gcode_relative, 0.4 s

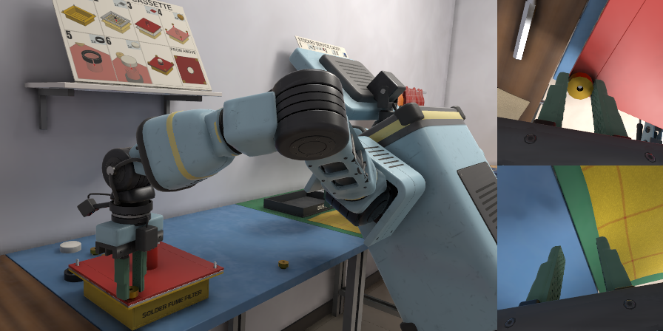R 397 -199 91, 0 -1 -100, -9 -100 1, 35. L 293 634 90, 0 1 -100, 24 -97 -1, 26. Base. Camera -293 997 410, 66 -74 -15, -74 -67 4

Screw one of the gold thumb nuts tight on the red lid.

T2 G91 G1 X0.0 Y0.0 Z0.0 A-0.1 B0.0 C-7.1 S20.8
